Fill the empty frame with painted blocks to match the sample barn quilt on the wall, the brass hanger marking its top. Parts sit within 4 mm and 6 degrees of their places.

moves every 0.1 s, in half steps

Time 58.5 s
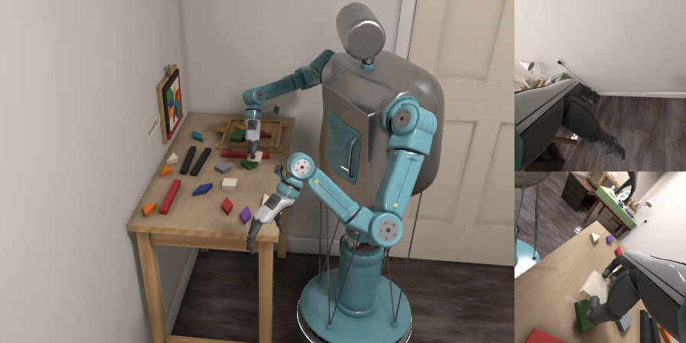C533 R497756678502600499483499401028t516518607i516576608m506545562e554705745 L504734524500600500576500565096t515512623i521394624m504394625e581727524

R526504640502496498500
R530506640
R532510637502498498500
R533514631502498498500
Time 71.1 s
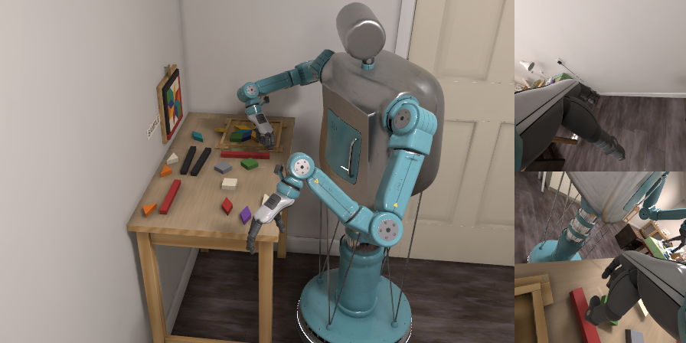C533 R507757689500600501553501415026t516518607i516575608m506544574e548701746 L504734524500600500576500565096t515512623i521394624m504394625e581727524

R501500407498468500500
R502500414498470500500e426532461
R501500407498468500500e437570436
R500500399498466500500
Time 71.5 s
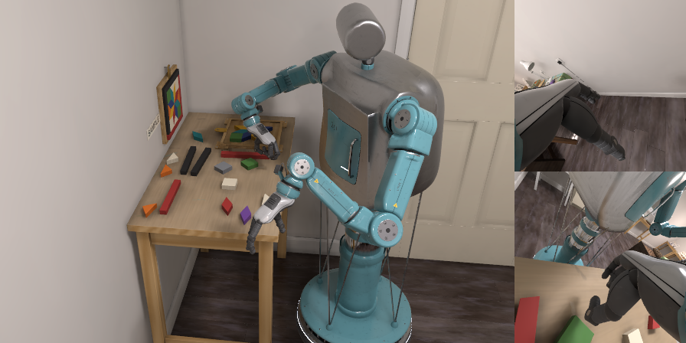C533 R507757669501600501572500430026t516518607i516575608m506544574e530708738 L504734525500600500576500565096t515512623i521394624m504394625e581727524

R499502389498464502500
R501504373498458500500
R500508361498454500500e419548355
R501516359500452500500e419518355
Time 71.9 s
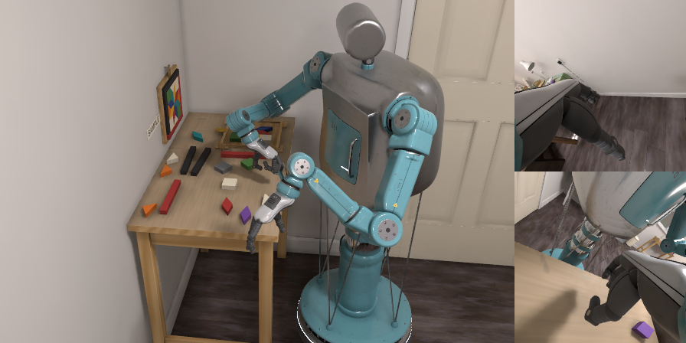C533 R508758642501600500590499455026t516518607i516575608m506544574e515722711 L504734524500600500576500565096t515512623i521394624m504394625e581727524

R503522373500456502500e433496369
R502522402498466502500e460494395
R502520432498478502500
R501520462498488500500
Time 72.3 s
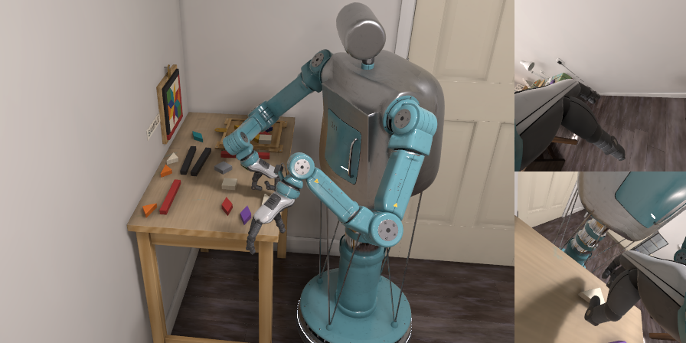C533 R508762620500600501598500481026t516518607i516575608m506544574e505722686 L504734524500600500576500565096t515512623i521394624m504394625e581727524

R500516482498494500500
hold
R500502498
hold
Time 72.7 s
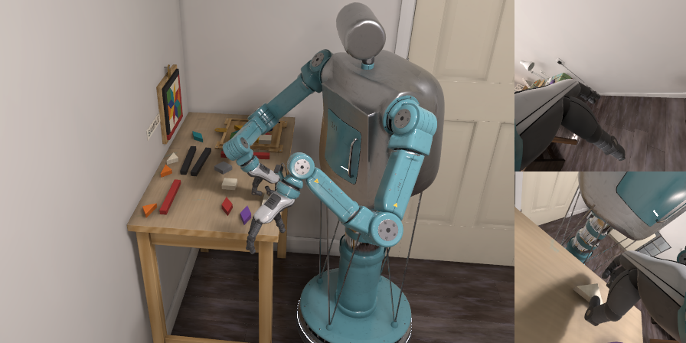C533 R508765617500600500599500483026t516518607i516575608m506544574e505722684 L504734524500600500576500565096t515512623i521394624m504394625e581727524

hold
R500506502
R498514502t500501500
R498518502t500503499i500497499m500500499
R500516500500500502500t500502500i500498500m500499500
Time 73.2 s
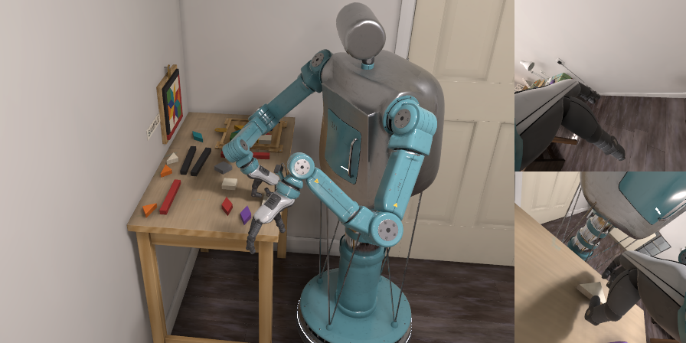C533 R508767618500600500599500483025t516519606i516575608m506544574e505723684 L504734524500600500576500565096t515512623i521394624m504394625e581727524

R500510500t501507500i501493500
R500506500t502510500i501495500
R500504500i501495500
Rt500502500i500498500
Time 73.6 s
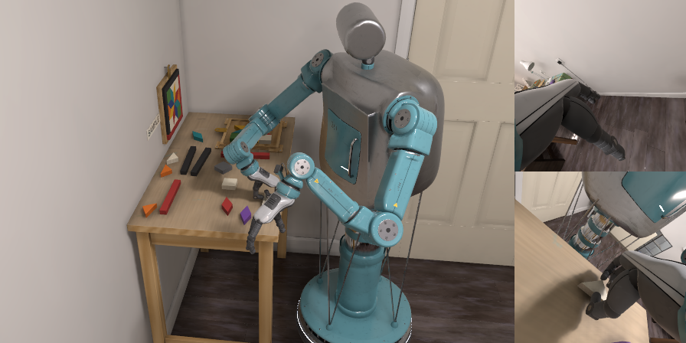C533 R508768618499600500599501483016t517525607i517570608m506543574e506723684 L504734524500600500576500565096t515512623i521394624m504394625e581727524

R500502500t499499498i500494498m500500499
Rt499502497i501490496m500500497
R500500500t500506497i502489496
R500490500t501508497m500500497
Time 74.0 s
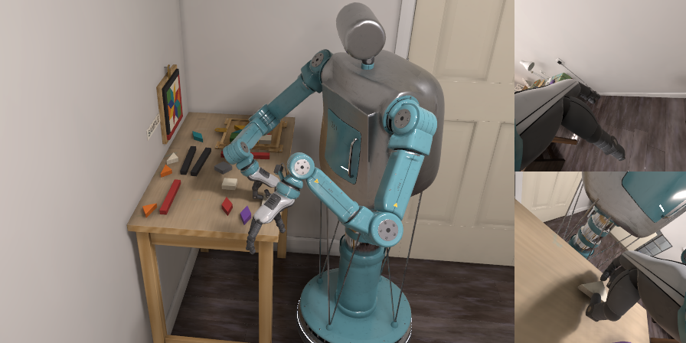C533 R508769618499600500599501483017t516523607i517568607m506543572e506723684 L504734524500600500576500565096t515512623i521394624m504394625e581727524

R500478502500502500500t501510496i502489496m500500497
R497462508502510500500m500500497
R492452515502520498500m500500497
R484456530502538498500
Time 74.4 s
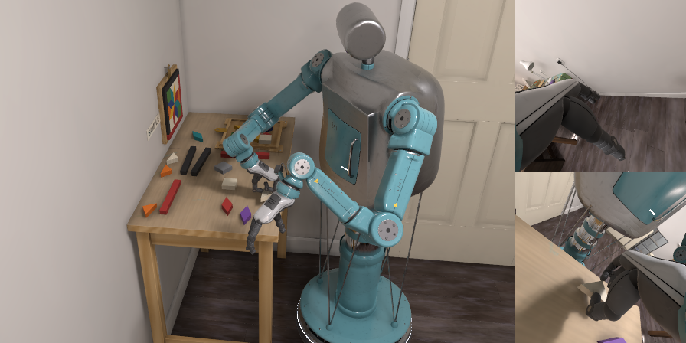C533 R507761619500600501597501476017t517524607i517568608m506543568e505722687 L504734524500600500576500565096t515512623i521394624m504394625e581727524

R478466546502558498500m500500497
R472480563502578498500
R467492575500594498500m500500497
R466498583500600500500
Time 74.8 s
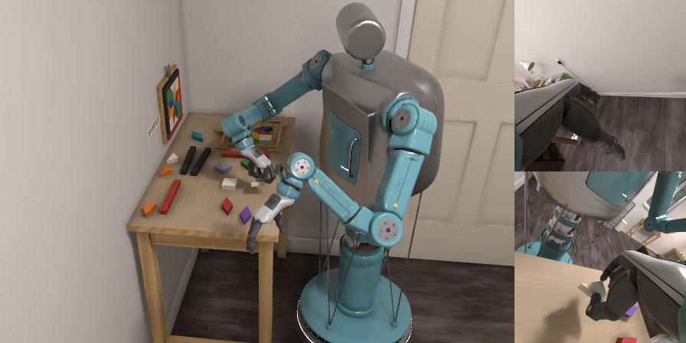C533 R501756632501600502569500428017t517524607i517568608m507543565e511719709 L504734524500600500576500565096t515512623i521394624m504394625e581727524

R468498583500598500500
R470500583500594500500m500501499
R472502581500590500500
R477500576500582500500
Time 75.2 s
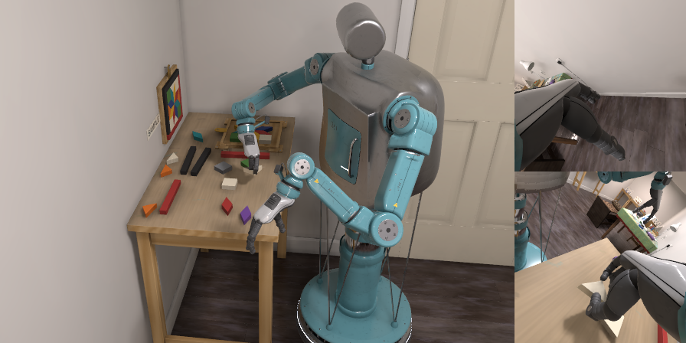C533 R494756650502600501505501400017t517524607i517568608m507544564e525707735 L504734524500600500576500565096t515512623i521394624m504394625e581727524

R482500568500572500500
R487500561500562500500
R490500551498554500500e542454535
R492500547498548500500e572518519
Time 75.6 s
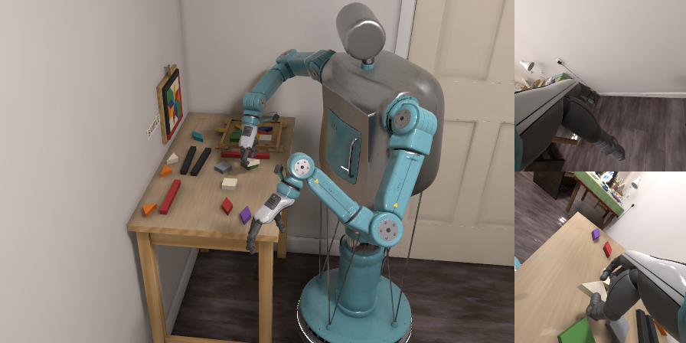C533 R491756663502600499459500409018t517524607i517568608m506544563e534692746 L504734524500600500576500565096t515512623i521394624m504394625e581727524

R493502556500550500500e596550509
R496502570502558500500
R498502580502564500500
R502502585502562500500
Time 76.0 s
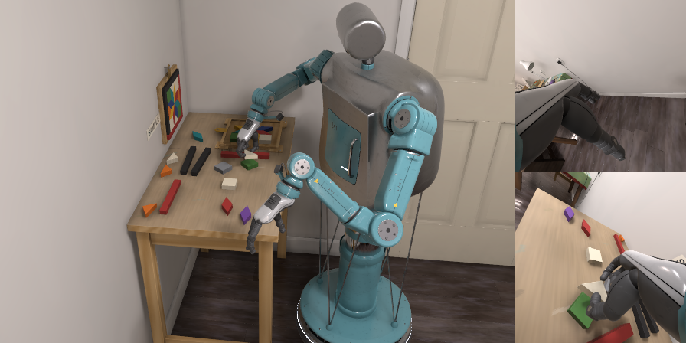C533 R490756677501600497425499434018t517524607i517568608m506544563e556702747 L504734524500600500576500565096t515512623i521394624m504394625e581727524

R506502583502556500500
R510502582502552498500
R515502580502546498500
R521504581500542500500
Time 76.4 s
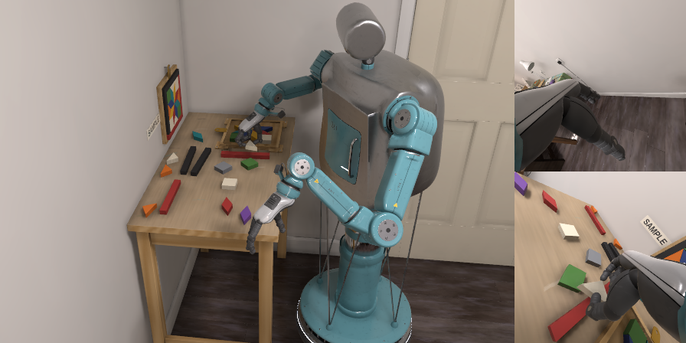C533 R491756695500600498406500467018t517524607i517568608m506544563e575706743 L504734524500600500576500565096t515512623i521394624m504394625e581727524

R525504579500536500500
R527502580502532500500e568502472
R527500580502528498500e565520459
R531500580500526498500e562528449
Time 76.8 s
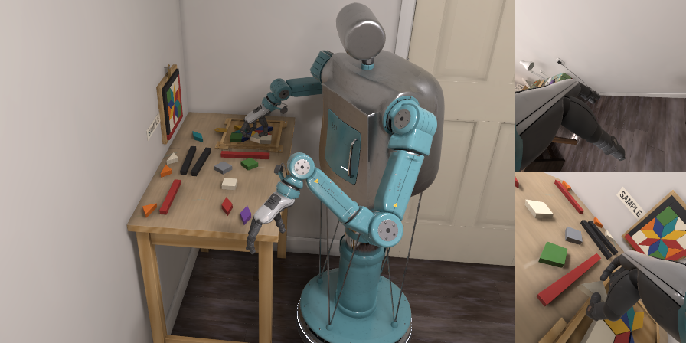C533 R497756712500600498400499491018t517524607i517568608m506544563e591707737 L504734524500600500576500565096t515512623i521394624m504394625e581727524

R535502579500522500500e555528444
R539504577500518500500e548514455
R539506577502516500500e541508463
R539508577502514500500e530508465
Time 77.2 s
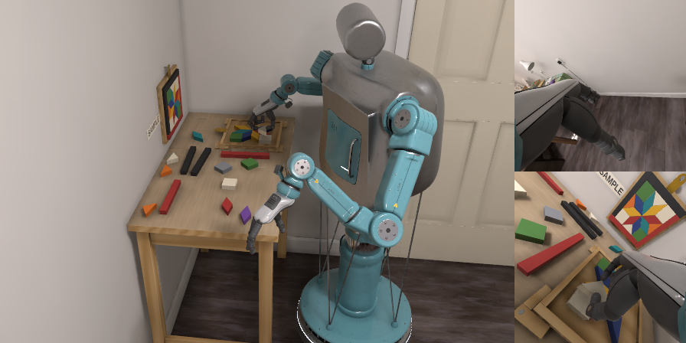C533 R505756729499600497400499506018t517524607i517568608m506544563e601711727 L504734524500600500576500565096t515512623i521394624m504394625e581727524

R536510569500512500500e520516466
R530512554500508498500e511518473
R520512537500506498500
R512510522
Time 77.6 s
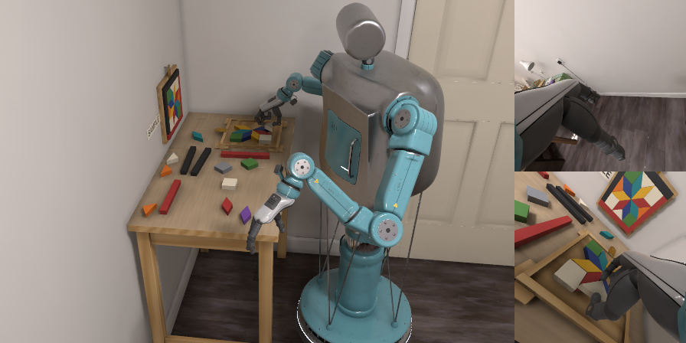C533 R511759741499600497401500512018t517524607i517568608m506544563e604714721 L504734524500600500576500565096t515512623i521394624m504394625e581727524

R507508511502502500500
hold
hold
hold
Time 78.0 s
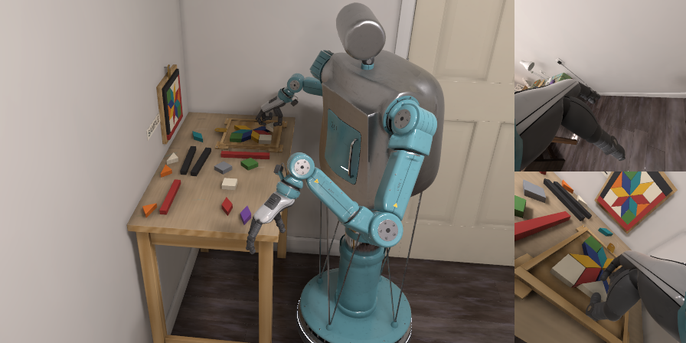C533 R512760743499600498401500513018t517524607i517568608m506544563e605714721 L504734524500600500576500565096t515512623i521394624m504394625e581727524

R498506500502504500500
R496512500504508498500
R496516498
R498516498502502500500
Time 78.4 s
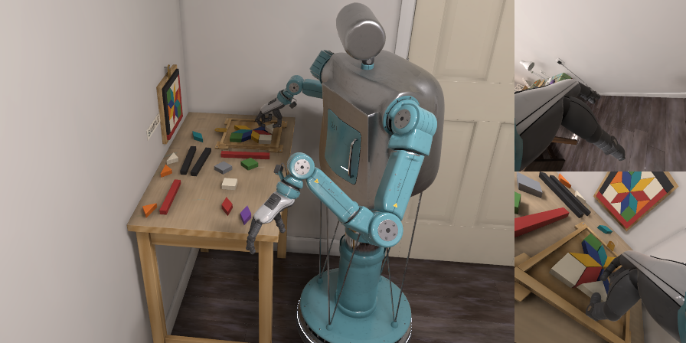C533 R511762742500600500401500517018t517524607i517568608m506544563e604715719 L504734524500600500576500565096t515512623i521394624m504394625e581727524

R498516500
R498514500t501507498i501491497m500501499
R498510500t500502499i500497499m500501500
R498506500t500499500i500501500m500499500
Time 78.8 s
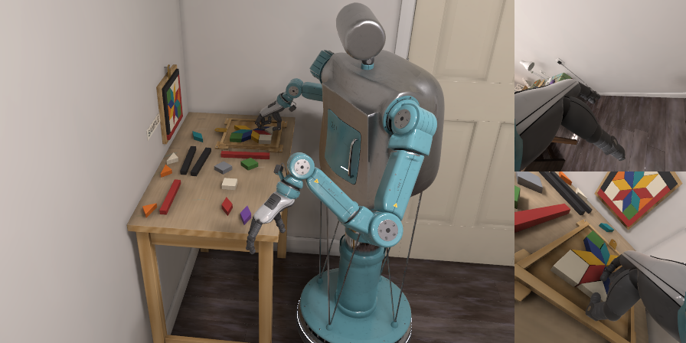C533 R511765742499600500401499517018t517524607i517568608m506545563e604717718 L504734524500600500576500565096t515512623i521394624m504394625e581727524

Ri500502500m500499501
Rt499497500i500503500
Ri500504500m500500503
Rt500499500m500500506
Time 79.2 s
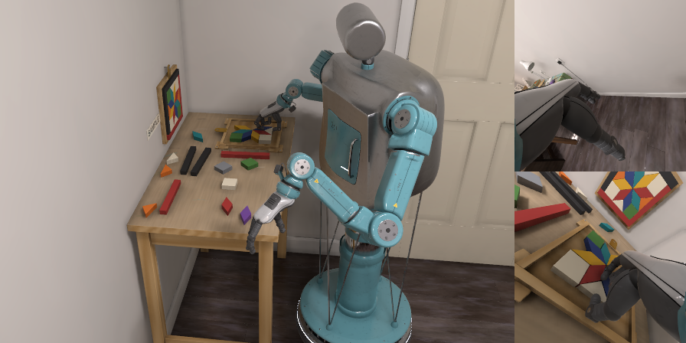C533 R511765742499600500401499517021t516521607i517571608m506544564e604717718 L504734524500600500576500565096t515512623i521394624m504394625e581727524

Ri500501499m500500506
R500492500m500500506
R500482498500498500500t500498500i499502500m500500505
R497472490500496500500t499492503i498508503
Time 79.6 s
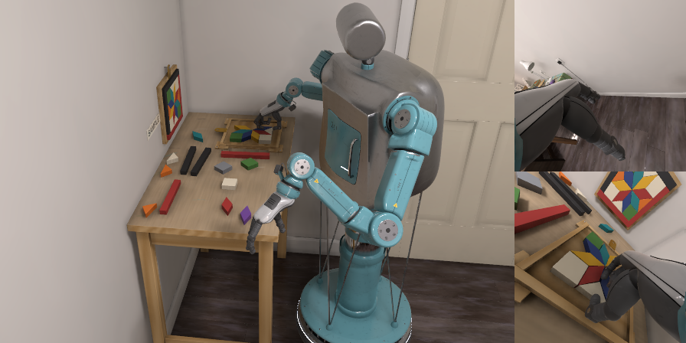C533 R511763742499600500401499516022t517521607i517573607m506544572e604716719 L504734524500600500576500565096t515512623i521394624m504394625e581727524

R491468475500490500500t498491504i498509504
R484470452500482500500t499494503
R477474427498472500500
R468486397498462498500
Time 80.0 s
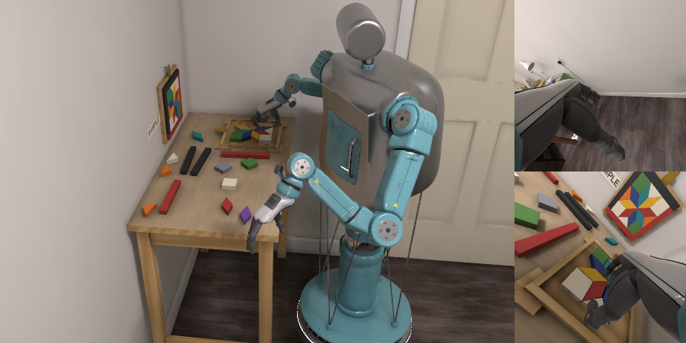C533 R508757732499600500400499504035t515513610i515581611m506544574e603714722 L504734524500600500576500565096t515512623i521394624m504394625e581727524

R460496378498456498500
R457500370498452500500
R459504370500452500500
R461512372500452500500
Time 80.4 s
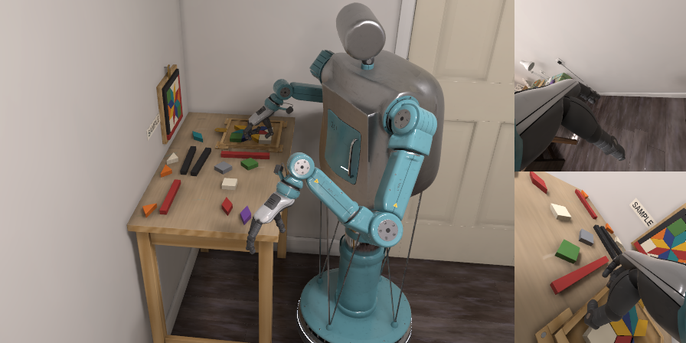C533 R499757705500600500405501470035t515513611i515582611m506544574e591718728 L504734524500600500576500565096t515512623i521394624m504394625e581727524

R462518379498454500500
R467518401498462502500e425530503
R476516429498474502500
R487516456498484500500
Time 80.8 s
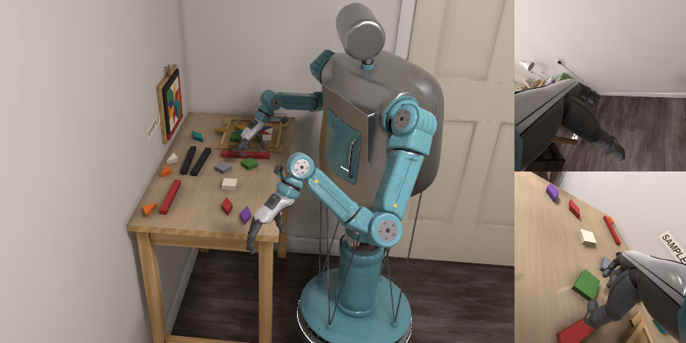C533 R492761684500600500417500445035t515513611i515582611m506544574e575724729 L504734524500600500576500565096t515512623i521394624m504394625e581727524

R493516477498492500500
R497510492
R500502498500498500500
hold
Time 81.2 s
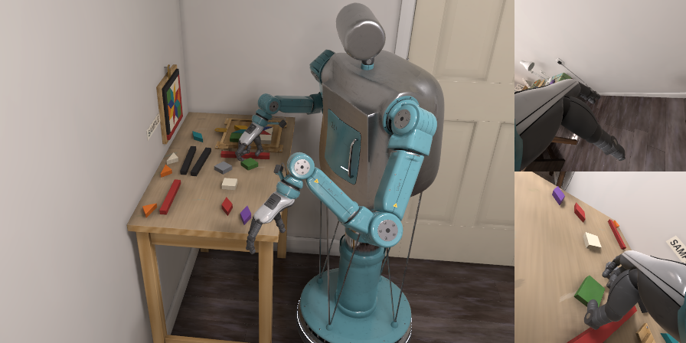C533 R491763681500600500419500441035t515513611i515582611m506544574e573725729 L504734524500600500576500565096t515512623i521394624m504394625e581727524

hold
R498510502
R498520502500502500500t500501499i500499499
R498526500t500503500i501496500
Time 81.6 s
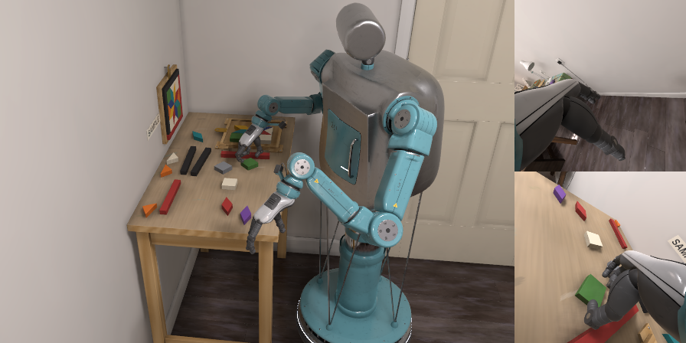C533 R491765681500600500419500441035t515513610i515581611m506544574e573725728 L504734524500600500576500565096t515512623i521394624m504394625e581727524

R500526500t500502497i501497497
R500518500t501504497i501496497
R500510500t501503497i501497497
Rt501504498i501497499
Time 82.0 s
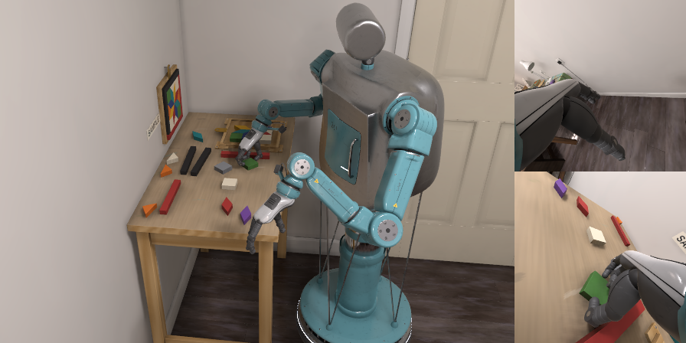C533 R491769681500600500419500442029t516517607i516577608m506544574e574726727 L504734524500600500576500565096t515512623i521394624m504394625e581727524

Rt500500499i500499499
Rt500503500i500496499m500500499
Rm500500498
R500498502t500504499i501495499m500500497
R500490502t500505499m500500497
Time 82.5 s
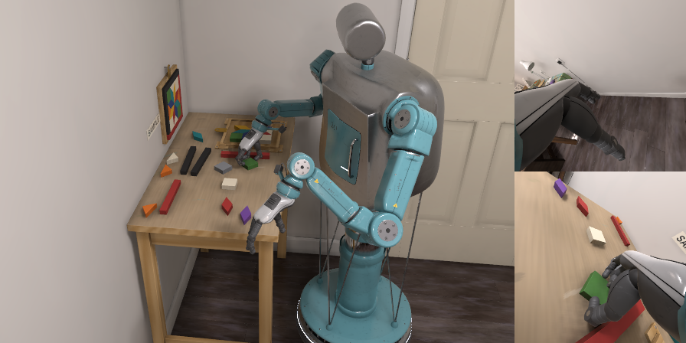C533 R491768681500600500419500442028t516517607i516576608m506544571e574726727 L504734524500600500576500565096t515512623i521394624m504394625e581727524

R502478502i501494499m500500497
R505464511498502500500t500506498i501493498m500500497
R507454525498508500500
R512456552498514500500t500507498i501492498m500500498
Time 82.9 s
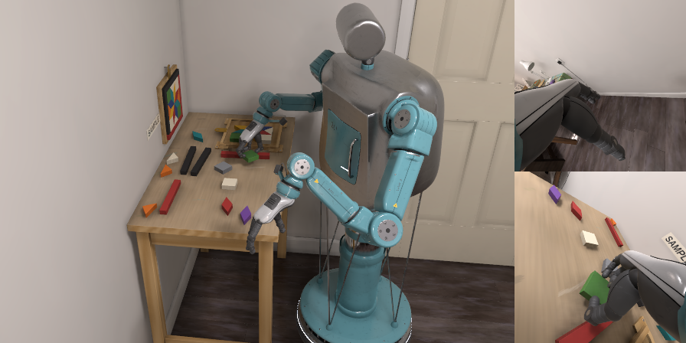C533 R492760685500600499417500445027t517518607i517576608m507544568e574724730 L504734524500600500576500565096t515512623i521394624m504394625e581727524

R519466577498520498500
R528480604498530498500t500508498i501490497m500501498
R533492625498536498500e578472487
R536500635500536498500t500509497i501489496m500500498
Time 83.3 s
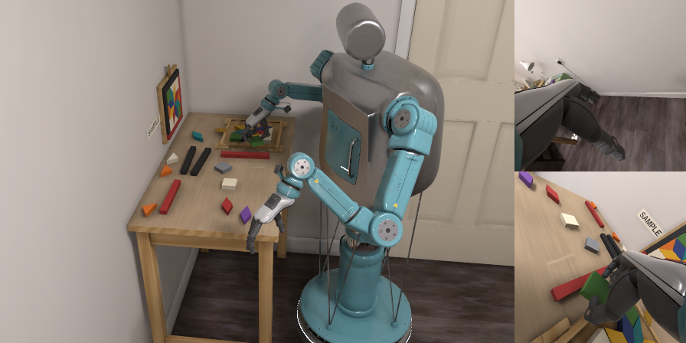C533 R498756708501600497406500465028t517518607i516576608m507545566e588717730 L504734524500600500576500565096t515512623i521394624m504394625e581727524

R534502635500536500500
R534504635500538500500t500511497i502488496m500500498
R534504635502538500500
R535508633502538500500
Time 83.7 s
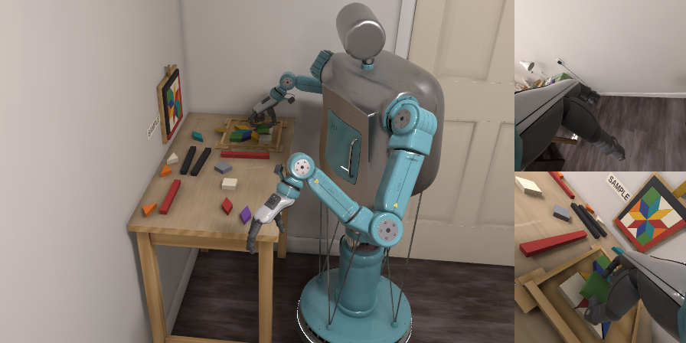C533 R506757738500600497400500492027t517518607i516576608m507545564e599712728 L504734524500600500576500565096t515512623i521394624m504394625e581727524

R533512625502536498500
R528512602502528498500
R520512573502520500500
R511510544502512500500
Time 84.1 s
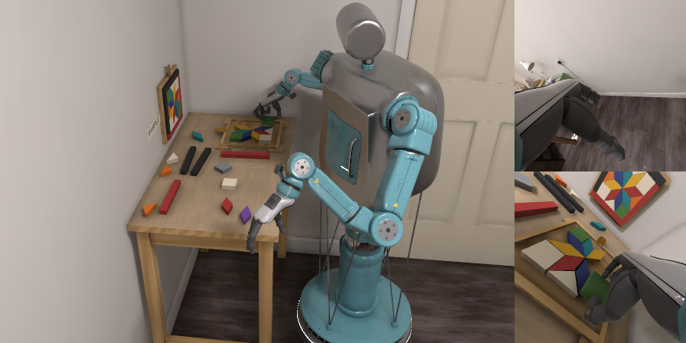C533 R511760757500600497401500511027t517518607i516576608m507545564e600711728 L504734524500600500576500565096t515512623i521394624m504394625e581727524

R506510521500508500500
R501506508
hold
hold
hold
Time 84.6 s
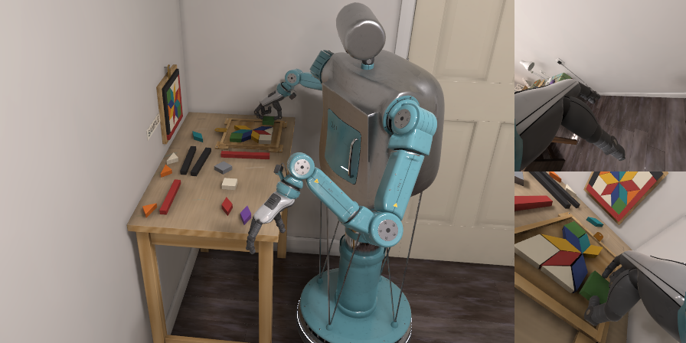C533 R512760759500600497401500513027t517518607i516576608m507545564e600711728 L504734524500600500576500565096t515512623i521394624m504394625e581727524

R500502498502500500500
R498506498504500500500
R498514498
R500520498
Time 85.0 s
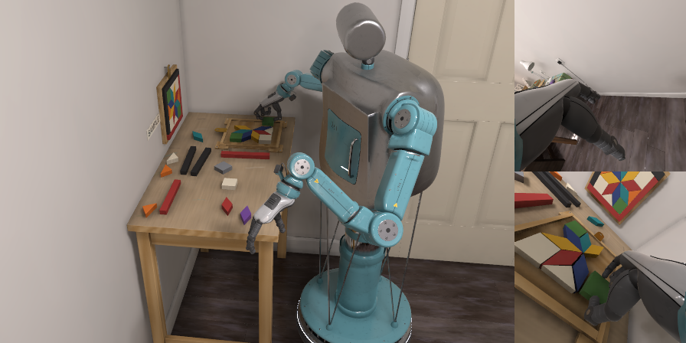C533 R511762759499600498401500513027t517518607i516576608m507545564e600712727 L504734524500600500576500565096t515512623i521394624m504394625e581727524

R500520498
R500514496
R499508494
R499506494t499508498i501491497m500500499
